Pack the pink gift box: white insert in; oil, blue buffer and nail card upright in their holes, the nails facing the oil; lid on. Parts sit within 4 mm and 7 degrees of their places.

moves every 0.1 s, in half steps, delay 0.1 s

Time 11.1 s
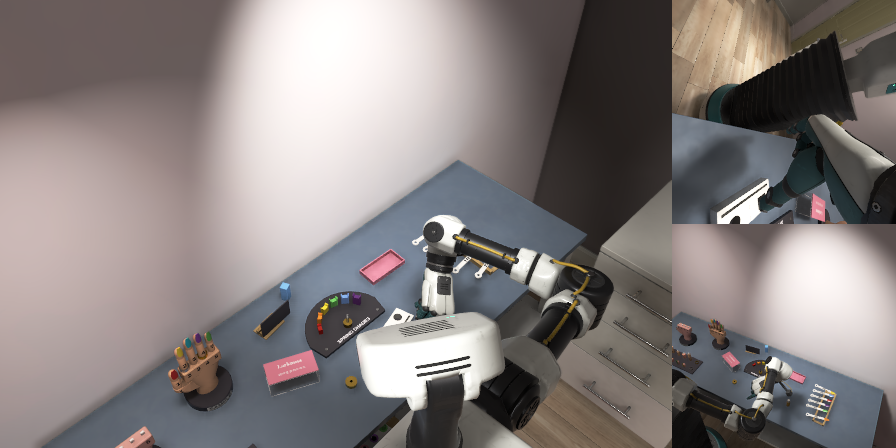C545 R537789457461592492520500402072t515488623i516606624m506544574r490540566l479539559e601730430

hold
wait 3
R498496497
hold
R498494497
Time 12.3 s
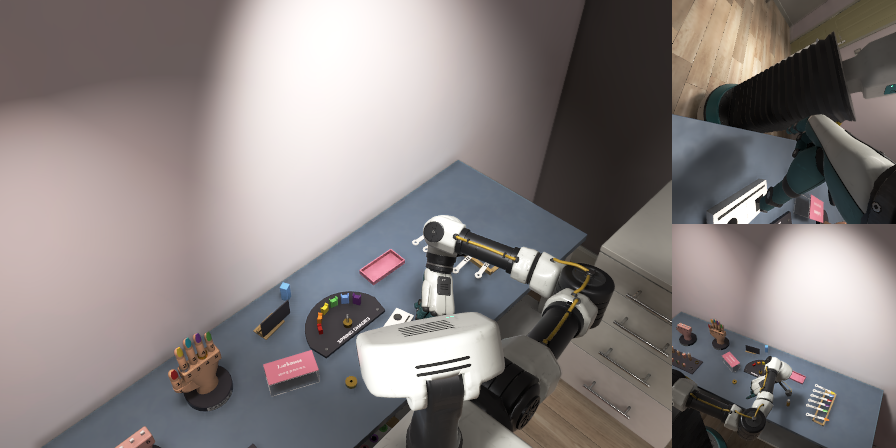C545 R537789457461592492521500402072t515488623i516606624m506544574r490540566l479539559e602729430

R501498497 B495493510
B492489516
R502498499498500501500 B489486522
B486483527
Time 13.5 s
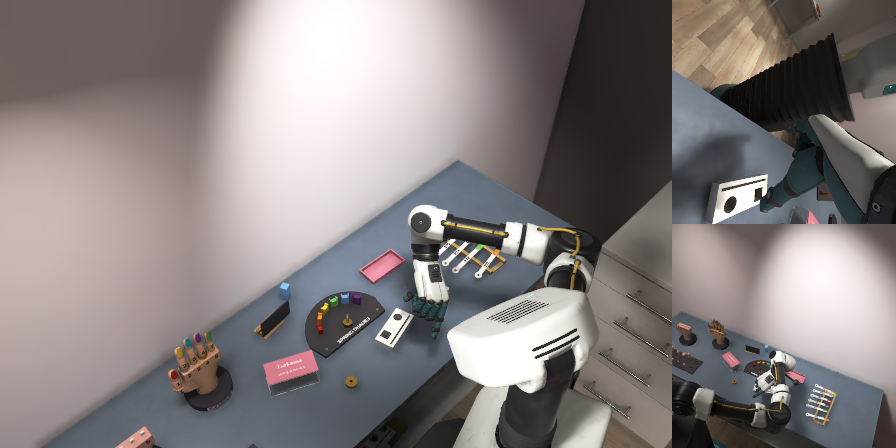C545 R534789464464591481547500411072t515488623i516606624m506544574r490540566l479539559e604729454

B474464554
R502498499 B474464553
B474464553
B474464553
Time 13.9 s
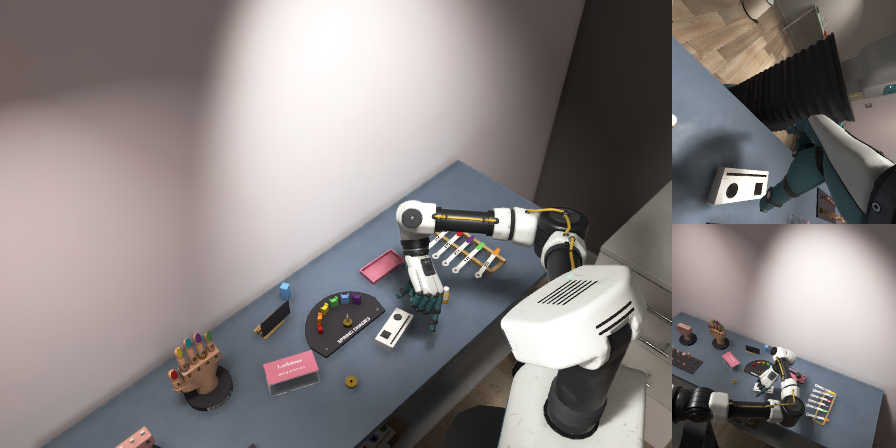C545 R532789468468591475560500420072t515488623i516606624m506544574r490540566l479539559e602729469

B475465552
B476468549
B477469547
B478471544
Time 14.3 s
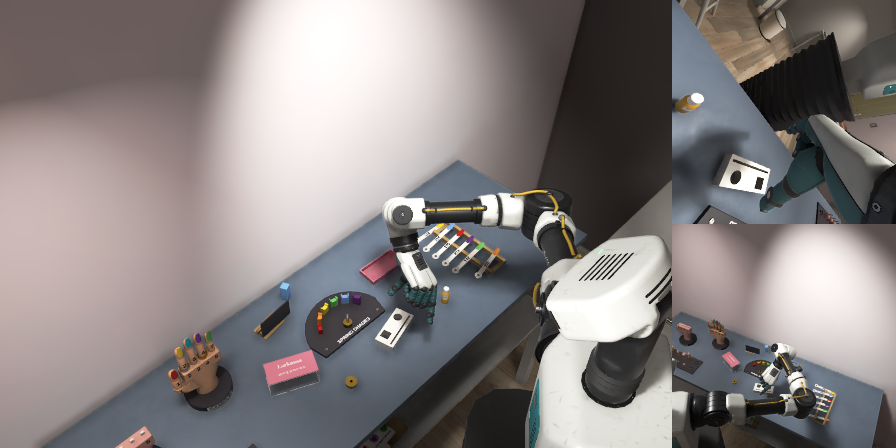C545 R529789472472591470572500430072t515488623i516606624m506544574r490540566l479539559e598729483

B479473540
B481476536
B484479532
B486481528
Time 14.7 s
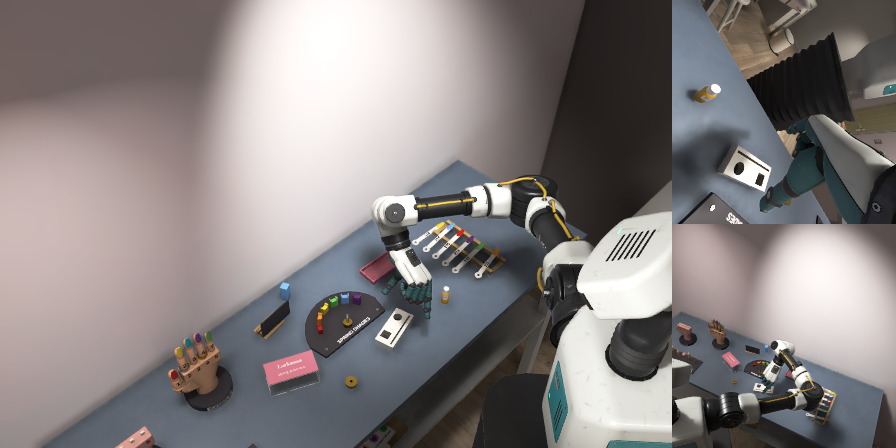C545 R527789474475591467579500439072t515488623i516606624m506544574r490540566l479539559e594729494

B489485523
B491489517
B494492511
B497496506
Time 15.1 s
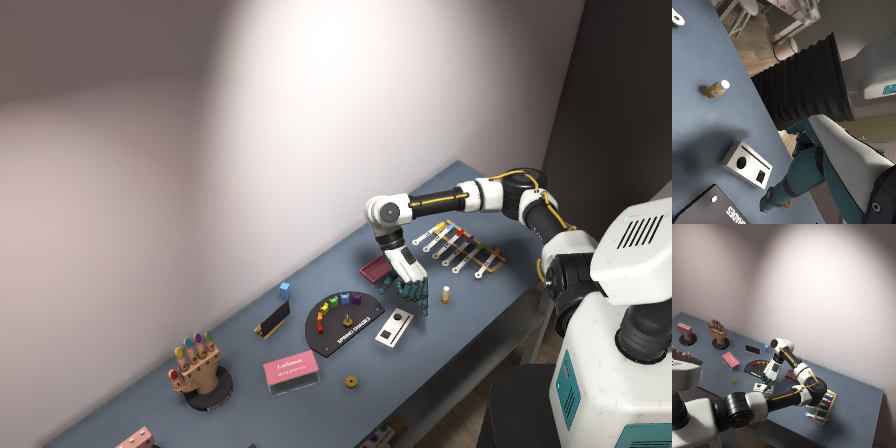C545 R525789475478591466583500444072t515488623i516606624m506544574r490540566l479539559e591729500

hold
hold
hold
hold
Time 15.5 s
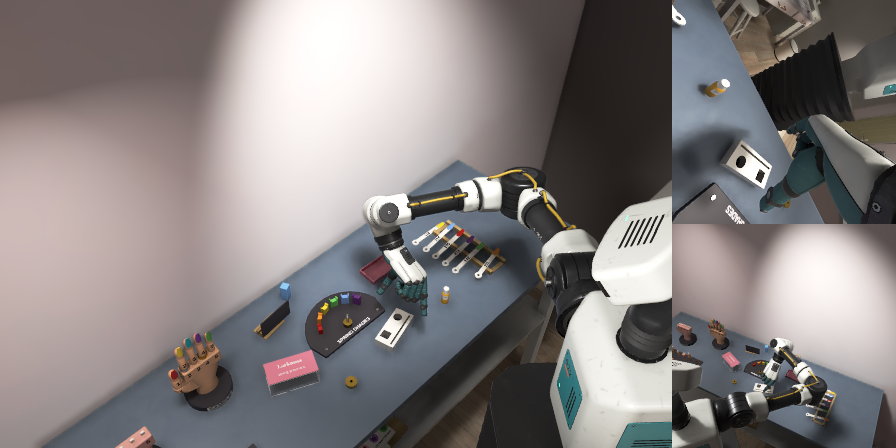C545 R525789475478591466583500445072t515488623i516606624m506544574r490540566l479539559e590729501

hold
R501502497t500511501i500489501
R498510497500498500500
R498526497t500514501i500486501
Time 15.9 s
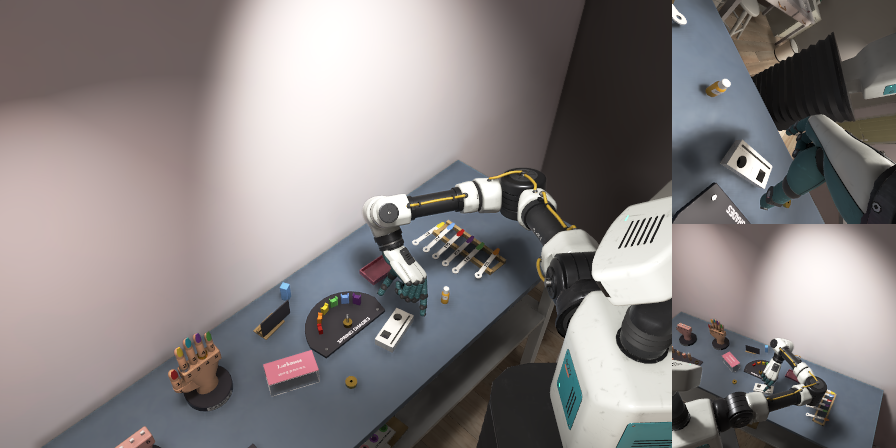C545 R525789475478591466583500445063t515494624i516599625m506544574r490540566l479539559e590730501

R499540498501496502500t500512500i500494500
R499548498t500506500i500493500
R499546498t500502500i500499500
R499534498t500509500i500489500m500500499r500501499l500500499
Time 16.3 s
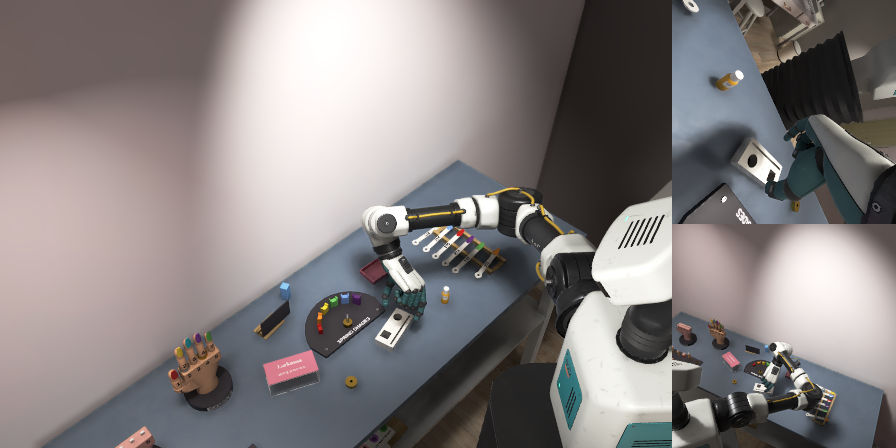C545 R524798475478591465585500447045t515506624i516588625m506544574r490540566l479539559e590740497

R501520497t500501500i500498500m501500500r500501500l500501500
R501508497t500509500i500490500m500500499r500501499l500500499
Rt500498500i500503500m500500501r500500501l500500501
R502498499t500498500
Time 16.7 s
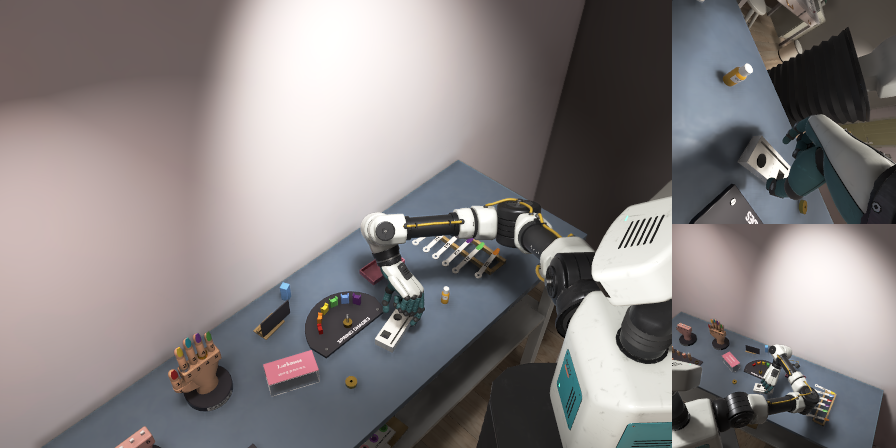C545 R524802475478591466585500447036t515511625i516581625m506544574r490541566l479539559e589746494

hold
hold
hold
R498498494
R495502489
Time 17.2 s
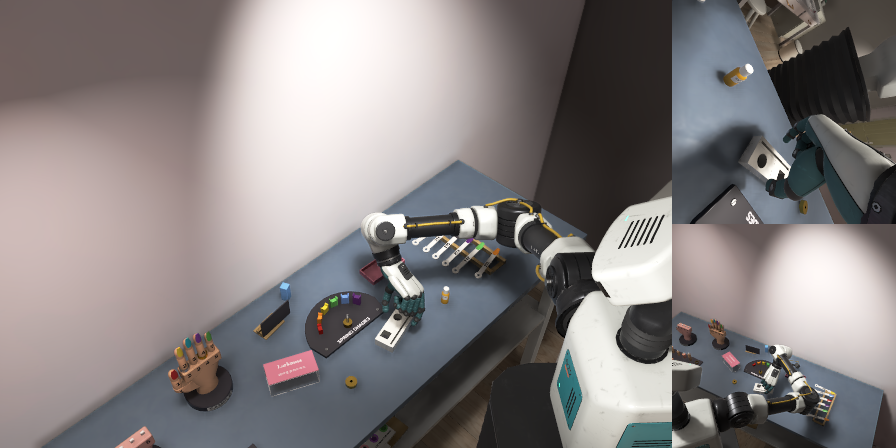C545 R524802475478591466585500447041t515508625i516585625m506544575r490540567l478539560e589746494

R491508484
R490516482
R491522484
R496526491t500505500i500495500
